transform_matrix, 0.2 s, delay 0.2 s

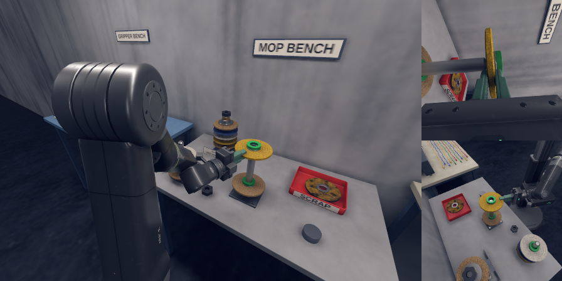R 289 -481 251, 6 -100 0, 0 0 100, 12. Camera -96 -54 633, 71 -51 -50, -58 -81 0
matrix: 0.998 -0.001 0.059 0.289 0.059 0.001 -0.998 -0.481 0.001 1.000 0.001 0.251; gripper: 0.012

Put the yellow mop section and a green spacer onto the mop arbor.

matrix: 0.998 0.000 0.059 0.289 0.059 0.005 -0.998 -0.482 0.000 1.000 0.005 0.179; gripper: 0.000
